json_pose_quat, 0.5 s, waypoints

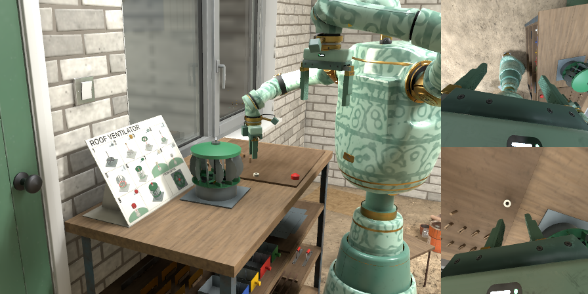R 363 -324 112, -3 -1 -100, 18 98 -2, 43. L 421 260 433, 0 0 -100, 42 -91 0, 110. Base. Camera 1010 1202 621, -30 -91 -28, -95 32 0
{"right": {"position": [0.363, -0.324, 0.112], "rotation": [0.012, -0.091, -0.996, 0.007], "gripper": 0.043}, "left": {"position": [0.421, 0.260, 0.433], "rotation": [0.002, 0.976, 0.217, -0.001], "gripper": 0.110}, "base": [0.000, 0.000, 0.000]}

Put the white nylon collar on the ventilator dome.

{"right": {"position": [0.341, -0.340, 0.069], "rotation": [0.000, -0.108, -0.994, 0.009]}, "left": {"rotation": [0.001, 0.976, 0.218, -0.001]}}
